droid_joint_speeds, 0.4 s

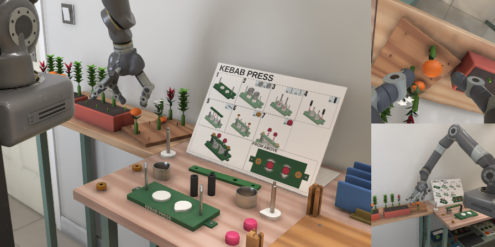R joints -2 44 11 104 -32 23 -69, 664 105 142, 26 2 -97, -9 100 0, 51, tips 0 -38 176, 30 125 156, 0 36 178, -30 124 158. Torso joints 934. Camera -544 -671 583, 85 41 -34, 44 -90 1

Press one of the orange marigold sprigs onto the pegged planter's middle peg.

[0.00, 0.04, 0.00, -0.05, 0.00, 0.00, -0.01, 0.66, 0.000, 0.000, 0.000, 0.000, 0.000, 0.000, 0.000, 0.000, 0.000, 0.000, 0.000, 0.000, 0.000]
